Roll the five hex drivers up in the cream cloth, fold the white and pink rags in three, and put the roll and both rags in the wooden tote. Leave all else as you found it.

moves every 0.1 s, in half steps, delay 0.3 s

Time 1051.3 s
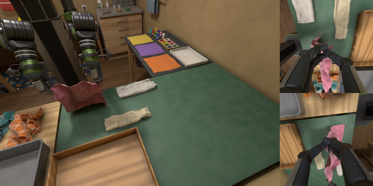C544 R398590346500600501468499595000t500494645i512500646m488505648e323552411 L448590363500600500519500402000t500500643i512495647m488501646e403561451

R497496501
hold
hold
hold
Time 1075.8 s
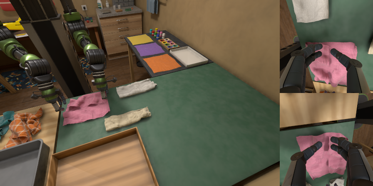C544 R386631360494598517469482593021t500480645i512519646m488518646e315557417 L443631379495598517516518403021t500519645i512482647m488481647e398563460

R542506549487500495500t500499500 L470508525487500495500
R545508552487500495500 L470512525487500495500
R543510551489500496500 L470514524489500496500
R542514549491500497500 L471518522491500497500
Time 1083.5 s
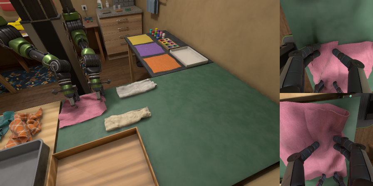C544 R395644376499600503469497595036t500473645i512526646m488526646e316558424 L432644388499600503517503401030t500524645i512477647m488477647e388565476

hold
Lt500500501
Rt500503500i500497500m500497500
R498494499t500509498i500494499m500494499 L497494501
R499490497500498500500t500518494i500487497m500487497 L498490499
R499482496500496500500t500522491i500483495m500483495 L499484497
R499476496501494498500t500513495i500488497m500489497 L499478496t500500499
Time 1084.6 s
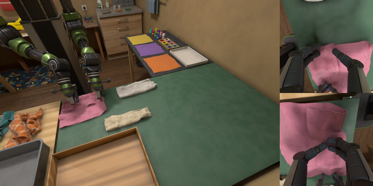C544 R395641375499600503467496594000t500494638i512509643m488510642e316558424 L432642387499600503517503401030t500524646i512477647m488477647e388565476

R492476457i500512502 L509476469502500501500
R490480450502500501500 L511480464504500501500
R492486463502500501500
L503492486
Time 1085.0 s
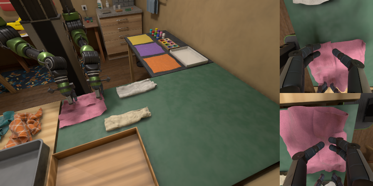C544 R395637372498600504464496593016t500483644i512516646m488516645e314559424 L433638385499600504517504401030t500524645i512477647m488477647e389565474

hold
hold
R497498501
hold
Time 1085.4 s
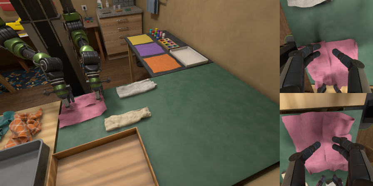C544 R394635366498600505464494593029t500476646i512523646m488522646e315558421 L434636381498600506517506402030t500524645i512477647m488477647e391564470

L498498499
R496496488 L501496492
R494492475 L504494482
R491488454502500501500 L509490469
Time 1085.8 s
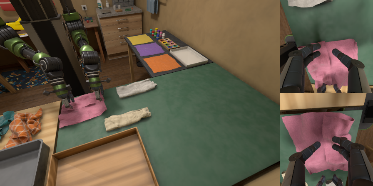C544 R394635366498600505464494593030t500476646i512523646m488522646e315558421 L434636381498600506517506402030t500524645i512477647m488477647e391564470

R488486437 L512488460502500501500
R487488428 L514488454
R487492430503500499500 L514490454
R488498437 L513494456
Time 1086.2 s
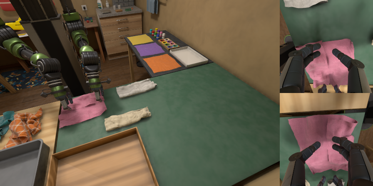C544 R393634362498600506464494593030t500476646i512523646m488523646e316557419 L435635378498600506517506402030t500524645i512477647m488477647e393564468

R487502440502500501500 L512498460502500501500
R488506443 L510500461
R490508445 L509502463
R491506452500500500500 L507502468
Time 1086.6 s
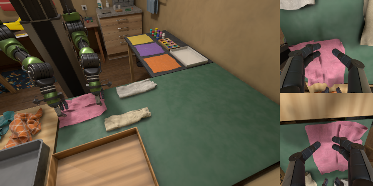C544 R392633350498600507464492593030t500476646i512523646m488523646e319555413 L438634370498600507517507402030t500524645i512477647m488477647e396563460

R491504465 L504502476
R493502478 L503500486500500500500
hold
hold
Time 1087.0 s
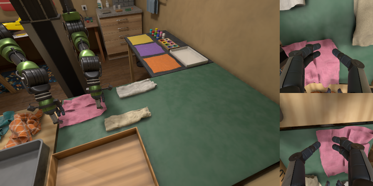C544 R390634341497600508464492593030t500476646i512523646m488523646e322551407 L440635364497600508517508402030t500524645i512477647m488477647e399562453

hold
hold
L498498499
hold
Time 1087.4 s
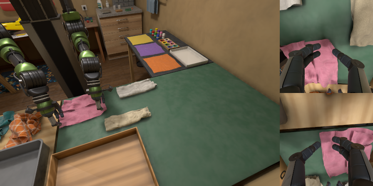C544 R390635339497600508464492593030t500476646i512523646m488523646e323550405 L440635363497600508517509402030t500524645i512477647m488477647e400561451

L499498497
L498498499
hold
hold
R497500503t500499500i500501500m500501500 L498500499500498500500t500496500i500504500m500504500
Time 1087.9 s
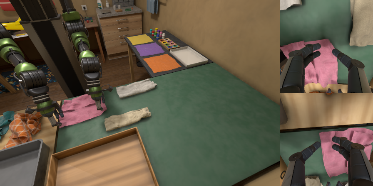C544 R390635339497600508464492593030t500476646i512523646m488523646e323550405 L440635362497600508517508402030t500524645i512477647m488477647e400561451

R496502505498502499500 L501502498498496499500t500497499i500503499m500503499
R495506509496504499500 L502506494499492497500t500488496i500510497m500510497
R493508513494504498500m500501500 L504508495497488497500t500498500i500502500m500502500
R493510514494504498500 L505510493497486497500t500491497i500508498m500507498
R493512514494506498500 L506510494496486499500t500503502i500498501m500498501
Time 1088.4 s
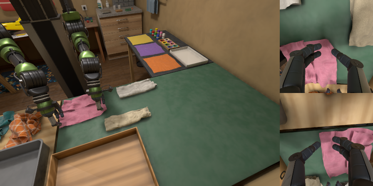C544 R390635339497600507464492593031t500475646i512524646m488523646e323550405 L440635362497600508518508402024t500521645i512480646m488480646e401561451

R493512513494506498500 L504512495496488499500t500497499i500503499m500503499
R495514509 L504512495t500505503i500496502m500497502
R496514505496502499500 L501514498499494497500
R495516502 L500514500
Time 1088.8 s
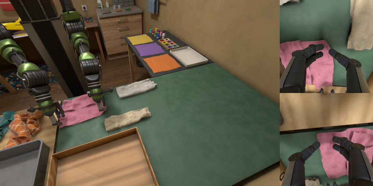C544 R389637341499600504467495594032t500475646i512524646m488524646e321552408 L441637360498600506525506403014t500516644i512485645m488484645e401561450

R497516501 L499514502
R497516501 L499514502
R497516501 L497514501
R499516502 L497514501
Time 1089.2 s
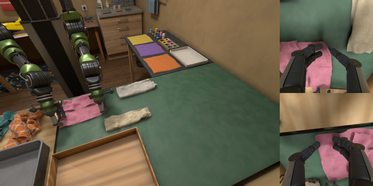C544 R388640342499600502468497595032t500475646i512524646m488524646e321552409 L442640360499600505528506404020t500519646i512482647m488482647e401560449

R497516501 L498512499
R497516501 L500512500
R497514501 L499512502
R497510501 L499508502
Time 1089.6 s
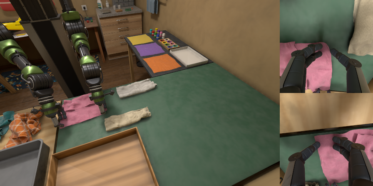C544 R388643342499600502468498595032t500475646i512524646m488524646e322551408 L442642360499600505529505404020t500519646i512482647m488482647e401560449

hold
R497506503 L497502501
Rt500498500
hold
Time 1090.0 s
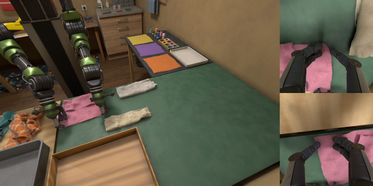C544 R388645342499600502468498595031t500476645i512524646m488524646e323550407 L442644360499600505529505404020t500519646i512482647m488482647e402560448

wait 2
Rt500497501
hold
Lt500501499
Rt500497502 L499500502
hold
L499498502
Rt500496502
hold
Lt500499501
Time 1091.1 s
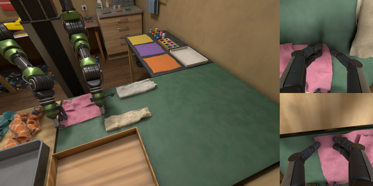C544 R389645342500600502468498595031t500476645i512524646m488524646e323550407 L442645360499600505529505404021t500520645i512482647m488482647e402560448

Rt500495501
hold
L503500499
Rt500495501
L504500499
Rt500494501 Lt500501500
L502500501
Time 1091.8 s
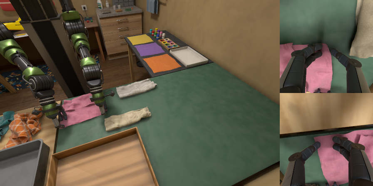C544 R388645342500600501468498595031t500476645i512524646m488524646e323550407 L442645360499600505529505404020t500519646i512482647m488482647e402560448

Rt500494502
Lt500501500
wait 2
Lt500501500
Rt500503500i500496500m500496500 Lt500495500i500506500m500505500
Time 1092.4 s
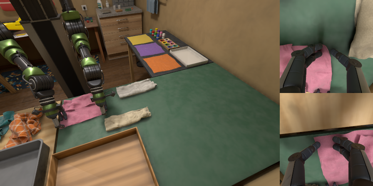C544 R388645342500600501468498595031t500476645i512524646m488524646e323550407 L443645360499600505529505404020t500519645i512482647m488482647e402560447

Rt500505500
Ri500495500m500496500 Lt500495500i500506500m500506500
Rt500505500i500495500m500495500 Lt500495500i500506500m500506500
Rt500499500 Lt500495500i500506500m500506500
Ri500495500m500496500 Lt500495500i500506500m500506500
Ri500495500m500495500 Lt500495500i500506500m500506500
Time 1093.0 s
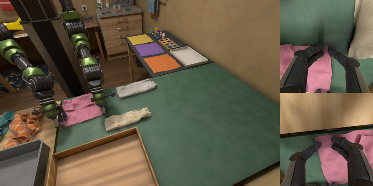C544 R389645341500600501468499595024t500479645i512520646m488520646e323550407 L443645360499600505529505404010t500515645i512487647m488487647e402560447

Ri500495500 Lt500495500i500507499m500506499
Ri500495500m500495500 Lt500495500i500507499m500506499
Ri500495500m500495500 Lt500494499i500506499m500506499
Ri500495500m500495500 Lt500498499i500502499m500503499
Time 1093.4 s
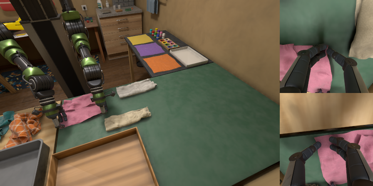C544 R389645342500600501468498595020t500477645i512515647m488515646e323550407 L443645360499600505529505404000t500509646i512493647m488493647e402560447

Ri500495500m500495500 Lt500494497i500505497m500506497
Ri500495500m500495500 Lt500490495i500508496m500509496
Ri500495500m500495500
Ri500495500m500495500
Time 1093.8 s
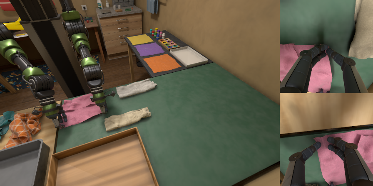C544 R389645342500600502468498595015t500477645i512510647m488510647e323550407 L443645360499600505529505404000t500508646i512496647m488495648e402560447

Ri500494500m500495500
Ri500494500m500495500
Rt500502500i500498499m500498499
Rt500506499i500496498m500496498
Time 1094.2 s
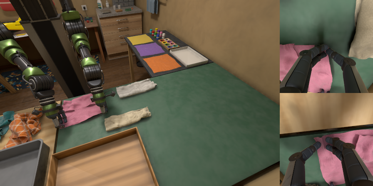C544 R389645342499600502468498595011t500477645i512506647m488504647e323550407 L443645360499600505529505404000t500507646i512497647m488496647e402560447

Rt500509498i500495497m500495497
hold
hold
Rt500504499m500497499
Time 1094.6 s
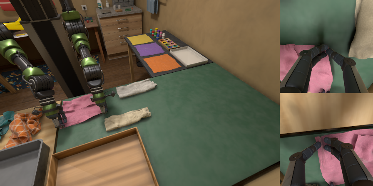C544 R389645341500600502468498595004t500479645i512501646m488500646e323550407 L443645360499600505529505404000t500507646i512497647m488496647e402560447

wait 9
Rt500511496i500493497m500492496 Lt500484492i500512494m500513494
Rt500519491i500487493m500486492 Lt500476486i500519490m500519490
Rt500523489i500484491m500483490 Lt500473483i500522488m500522487
hold
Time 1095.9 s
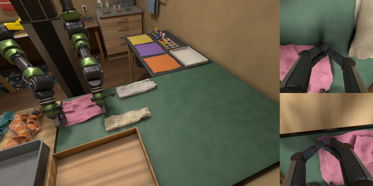C544 R389645341500600502468498595000t500483644i512499645m488499645e323550407 L443645360499600505529505404000t500507646i512497647m488496647e402560447

hold
Lm500521488
hold
hold
R496498505 L499494502
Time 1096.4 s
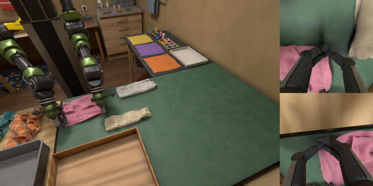C544 R389645342499600502468498595000t500485643i512497644m488497644e323550407 L443645360499600505529505404000t500505644i512499646m488497646e402560447

R496494505 L497490503
R496490505 L495484507498500499500
R496484505498500499500 L495478509
R495480507 L495476509496500499500
R495478507 L495474509
R496478505498500499500 L495476509496500499500
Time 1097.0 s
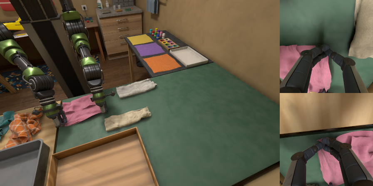C544 R388645342499600502468498595000t500485643i512497644m488497644e323551407 L442644360499600505529505404000t500504644i512500646m488497646e402560448

R496478505498500499500 L495474509
R495480507496500499500 L494474511496500499500t500476485
R495480509494500498500 L493474514494500498500
R493478513494500498500 L491474518492500497500
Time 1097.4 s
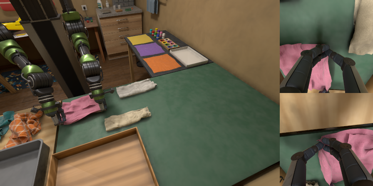C544 R388641343500600501468499595000t500485643i512497644m488497644e320553409 L442640361499600503529503404000t500504644i512500646m488497646e400561452

R492478516492500497500 L491472520491500497500
R492478516492500497500 L490472522491500497500
R490480518492502497500 L490472522491500497500
R491480518492500497500 L489474524491500497500
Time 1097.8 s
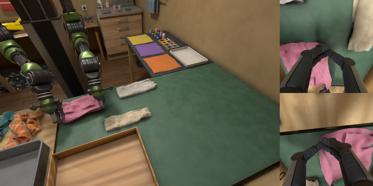C544 R388638344500600499468501595000t500485643i512497644m488497644e317555412 L441636363500600500529500404000t500504644i512500646m488497646e398562456

R491482520492500497500 L489476526492500497500
R491482520492500497500 L488478528492500497500
R490484522492500497500 L487480530492500497500
R490486522492500497500 L487482531492500497500
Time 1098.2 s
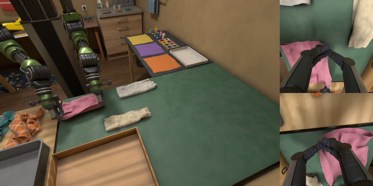C544 R387635346502600495469506595000t500485643i512497644m488497644e313557417 L440632367502600495529495404000t500504644i512500646m488497646e395564463

R489486524492500497500 L487482530492500497500
R489488524492500497500 L487484531492500497500
R489490526492500497500 L485488531492500497500
R489492526 L484492533492500497500
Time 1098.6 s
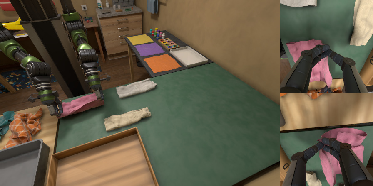C544 R385632350503599490468510594000t500485643i512497644m488497644e309560421 L438628371504599491528490405000t500504644i512500646m488497646e391564469

R488494528494500498500 L485494535494500498500
R488494528494500498500 L485494535494500498500
R488496528494500498500 L486496533494500498500
R490494522494500498500 L487496530
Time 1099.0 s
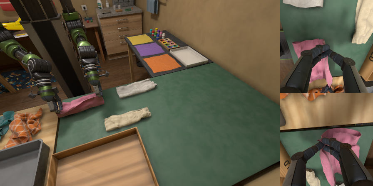C544 R384631353505599486469515594000t500485643i512497644m488497644e305561425 L436626376505599486528485405000t500504644i512500646m488497646e388565476

R491496518 L489498524496500499500
hold
hold
hold
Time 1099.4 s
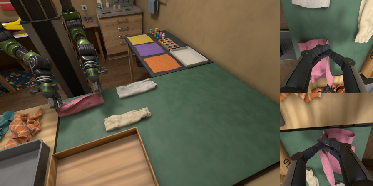C544 R382630358506598483469518593000t500485643i512497644m488497644e301563428 L434626381506598483528482406000t500504644i512500646m488497646e384564482

R497500501
hold
hold
hold
